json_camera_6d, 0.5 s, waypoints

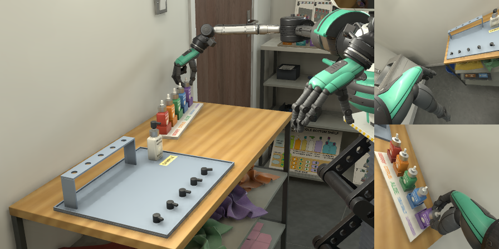R -5 -166 1996, 5 93 35, -96 14 -25, 22, tips 14 27 124, 24 64 125, 7 65 125, -10 40 61, -21 40 56. L 284 -7 1042, 3 94 35, 99 -9 14, 96, tips 15 12 123, 21 -106 124, 4 -106 125, -13 -107 122, -28 -104 102. Base. Camera 636, -3 -94 -34
{"right": {"position": [-0.005, -0.166, 1.996], "rotation": [0.287, 0.325, -0.901, -0.957, 0.145, -0.253], "gripper": 0.022, "thumb": [0.014, 0.027, 0.124], "index": [0.024, 0.064, 0.125], "middle": [0.007, 0.065, 0.125], "ring": [-0.010, 0.040, 0.061], "little": [-0.021, 0.040, 0.056]}, "left": {"position": [0.284, -0.007, 1.042], "rotation": [-0.160, -0.336, 0.928, 0.987, -0.086, 0.139], "gripper": 0.096, "thumb": [0.015, 0.012, 0.123], "index": [0.021, -0.106, 0.124], "middle": [0.004, -0.106, 0.125], "ring": [-0.013, -0.107, 0.122], "little": [-0.028, -0.104, 0.102]}, "base": [0.000, 0.000, 0.000]}

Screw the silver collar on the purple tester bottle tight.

{"right": {"position": [-0.005, -0.166, 1.994], "rotation": [-0.554, 0.309, -0.773, -0.831, -0.165, 0.531], "gripper": 0.008, "thumb": [0.016, 0.040, 0.121], "index": [0.023, 0.058, 0.123], "middle": [0.006, 0.057, 0.123], "ring": [-0.010, 0.041, 0.058], "little": [-0.021, 0.041, 0.053]}, "left": {"position": [0.283, -0.006, 1.042], "rotation": [-0.160, -0.336, 0.928, 0.987, -0.085, 0.140], "gripper": 0.096, "thumb": [0.015, 0.012, 0.123], "index": [0.021, -0.106, 0.124], "middle": [0.004, -0.106, 0.125], "ring": [-0.013, -0.107, 0.122], "little": [-0.028, -0.104, 0.102]}, "base": [0.000, 0.000, 0.000]}
